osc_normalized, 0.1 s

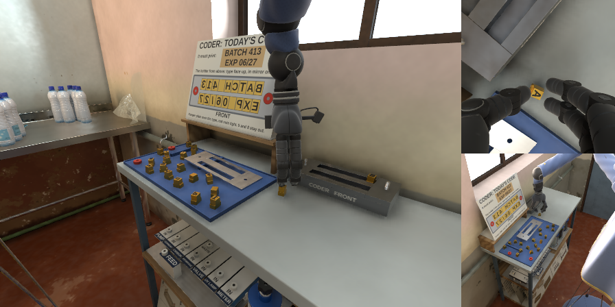R 747 -286 55, -1 -11 -99, -71 -70 8, 19, tips 0 -22 176, 15 20 178, -15 20 178. Base. Camera 313 -606 320, 58 73 -36, 78 -63 -2

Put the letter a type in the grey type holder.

[0.001, 0.002, -0.035, 0.000, 0.000, 0.021, 0.75, 0.000, 0.000, 0.000, 0.000, 0.000, 0.000, 0.000, 0.000, 0.000, 0.000, 0.000, 0.000]
